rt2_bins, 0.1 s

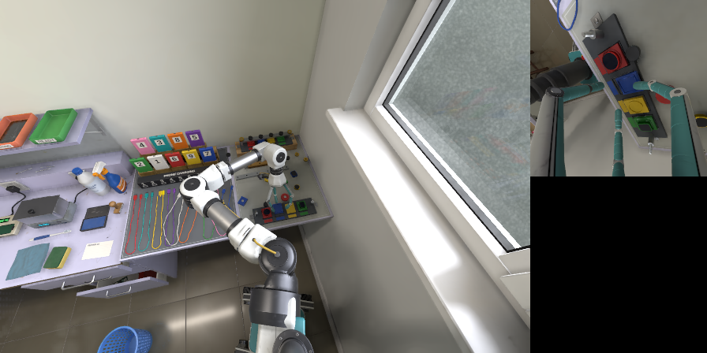R 58 -525 67, -13 39 -91, -64 -74 -22, 64, tips 0 -38 199, 33 19 199, -34 19 199. Base. Head -84 56. Camera 81 -81 997, 6 -55 -83, -99 -11 0

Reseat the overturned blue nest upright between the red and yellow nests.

0 129 126 127 121 119 148 161 128 128 128 128 128 128 128 128 128 128 128 128 128 128
